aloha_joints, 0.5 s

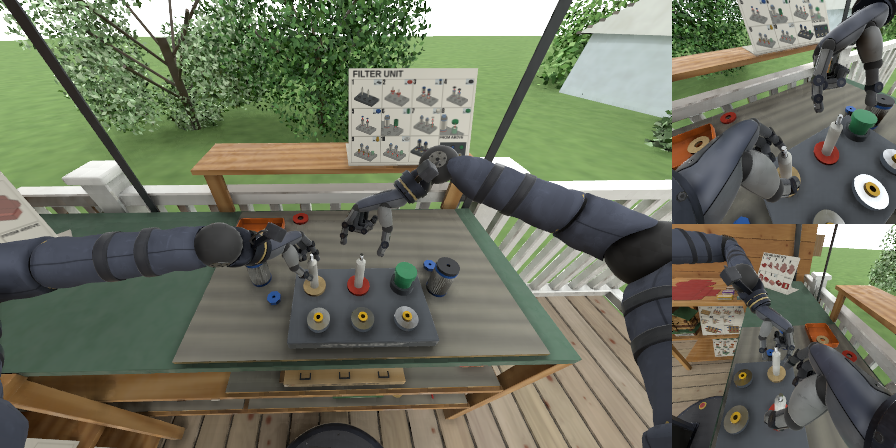R joints 88 37 -84 91 128 -66 -13, 471 -36 1049, -51 19 -84, 34 94 0, 46, tips 15 5 125, 15 88 126, 6 43 74, -10 40 66, -21 39 59. L joints 85 59 -97 129 53 -42 86, 460 77 979, -9 -54 -84, -98 17 0, 26, tips 15 -18 125, 15 -76 125, 6 -43 74, -10 -41 65, -21 -40 58. Torso joints 691. Base. Head 3 42. Camera 133 4 1410, 74 4 -67, 5 -100 0
[1.490, 1.021, -1.688, 2.248, 0.927, -0.728, 1.508, 0.28, 0.015, -0.018, 0.125, 0.015, -0.076, 0.125, 0.006, -0.043, 0.074, -0.010, -0.041, 0.065, -0.021, -0.040, 0.058, 1.528, 0.654, -1.473, 1.583, 2.239, -1.155, -0.228, 0.48, 0.015, 0.005, 0.125, 0.015, 0.088, 0.126, 0.006, 0.043, 0.074, -0.010, 0.040, 0.066, -0.021, 0.039, 0.059, 0.691, 0.000, 0.000, 0.000, 0.051, 0.732]

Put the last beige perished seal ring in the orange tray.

[1.409, 1.011, -1.697, 2.223, 0.829, -0.694, 1.532, 0.47, 0.015, -0.005, 0.125, 0.015, -0.088, 0.125, 0.006, -0.043, 0.074, -0.010, -0.040, 0.066, -0.021, -0.039, 0.059, 1.528, 0.654, -1.473, 1.582, 2.239, -1.155, -0.228, 0.49, 0.015, 0.005, 0.125, 0.015, 0.089, 0.126, 0.006, 0.043, 0.073, -0.010, 0.040, 0.065, -0.022, 0.039, 0.059, 0.691, 0.000, 0.000, 0.000, 0.051, 0.732]
